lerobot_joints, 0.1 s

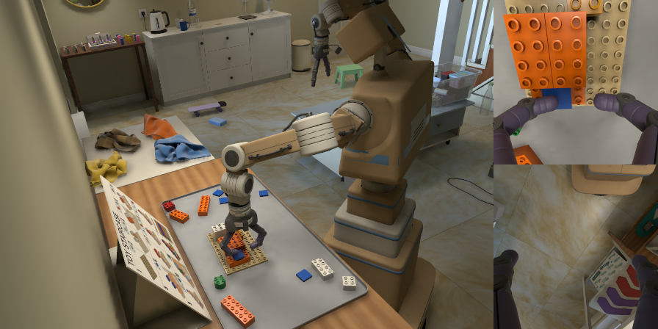R joints 154 22 -115 100 -84 53 69, 348 -213 272, 0 0 -100, 0 100 0, 126, tips 0 -74 146, 0 74 147. L joints 32 116 -51 98 -66 19 143, 180 646 39, 0 0 -100, -54 -84 -1, 35, tips 0 26 130, 0 -25 130. Torso joints 354. Base. Camera -360 1306 814, 53 -69 -50, -82 -57 -8
{"right_j1.pos": 153.8, "right_j2.pos": 21.9, "right_j3.pos": -115.0, "right_j4.pos": 100.0, "right_j5.pos": -83.7, "right_j6.pos": 53.1, "right_j7.pos": 68.5, "right_grip.pos": 100, "right_thumb_x.pos": 0.0, "right_thumb_y.pos": -74.4, "right_thumb_z.pos": 146.1, "right_index_x.pos": 0.0, "right_index_y.pos": 73.7, "right_index_z.pos": 146.7, "left_j1.pos": 32.2, "left_j2.pos": 115.9, "left_j3.pos": -51.3, "left_j4.pos": 98.4, "left_j5.pos": -65.6, "left_j6.pos": 19.3, "left_j7.pos": 142.8, "left_grip.pos": 28, "left_thumb_x.pos": 0.0, "left_thumb_y.pos": 26.4, "left_thumb_z.pos": 130.0, "left_index_x.pos": 0.0, "left_index_y.pos": -25.4, "left_index_z.pos": 130.3, "t1.pos": 353.7, "forward.pos": 0.0, "left.pos": 0.0, "turn_left.pos": 0.0}

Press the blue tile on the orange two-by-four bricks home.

{"right_j1.pos": 153.8, "right_j2.pos": 21.9, "right_j3.pos": -115.0, "right_j4.pos": 100.0, "right_j5.pos": -83.7, "right_j6.pos": 53.1, "right_j7.pos": 68.6, "right_grip.pos": 100, "right_thumb_x.pos": 0.0, "right_thumb_y.pos": -74.4, "right_thumb_z.pos": 146.1, "right_index_x.pos": 0.0, "right_index_y.pos": 73.6, "right_index_z.pos": 146.8, "left_j1.pos": 32.6, "left_j2.pos": 114.9, "left_j3.pos": -52.9, "left_j4.pos": 98.6, "left_j5.pos": -64.4, "left_j6.pos": 18.2, "left_j7.pos": 143.3, "left_grip.pos": 28, "left_thumb_x.pos": 0.0, "left_thumb_y.pos": 26.5, "left_thumb_z.pos": 130.0, "left_index_x.pos": 0.0, "left_index_y.pos": -25.6, "left_index_z.pos": 130.2, "t1.pos": 353.7, "forward.pos": 0.2, "left.pos": -0.1, "turn_left.pos": 0.0}
